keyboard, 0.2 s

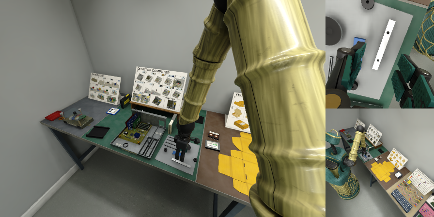R 110 627 429, 0 100 1, -41 0 -91, 55. Base. Head -10 35. Camera 726, 0 57 82, 100 0 0

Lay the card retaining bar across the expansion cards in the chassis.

> d4 f3 s7 e2
